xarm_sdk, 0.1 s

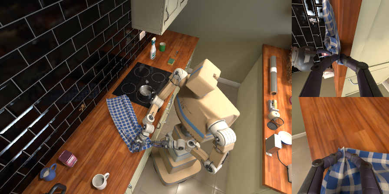R 519 39 926, 57 23 -79, 37 -93 0, 1, tips 0 -3 145, 0 15 147. L 366 31 915, 86 -44 -26, -23 12 -97, 0, tips 0 5 147, 0 -11 148. Camera 625 515 2165, -24 -60 -77, -94 34 3
right.set_servo_cartesian([518.7, 39.3, 925.6, 179.8, -38.1, 22.0])
right.set_gripper_position(5)
right.move_thumb(0.0, -2.6, 144.9)
right.move_index(0.0, 14.8, 146.9)
left.set_servo_cartesian([366.4, 30.6, 914.9, -105.1, -0.1, -117.1])
left.set_gripper_position(0)
left.move_thumb(0.0, 5.2, 147.3)
left.move_index(0.0, -11.3, 147.7)

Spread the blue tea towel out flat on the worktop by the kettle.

right.set_servo_cartesian([518.2, 39.4, 922.1, 179.9, -37.9, 22.0])
right.set_gripper_position(0)
right.move_thumb(0.0, 19.1, 131.0)
right.move_index(0.0, -23.3, 123.8)
left.set_servo_cartesian([366.2, 30.8, 914.9, -105.1, -0.1, -117.1])
left.move_thumb(0.0, -23.3, 129.5)
left.move_index(0.0, 28.6, 121.9)
